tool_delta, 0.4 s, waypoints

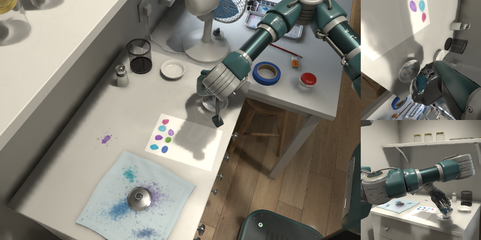R 147 744 607, 60 63 49, -80 46 38, 52, tips 15 12 124, 21 77 125, 4 81 126, -12 78 121, -27 75 109. Camera 816, 2 84 55, 100 -3 0

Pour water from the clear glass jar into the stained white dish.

R503502501505491501485t499526495i499489498m500487497r500497500l500500500
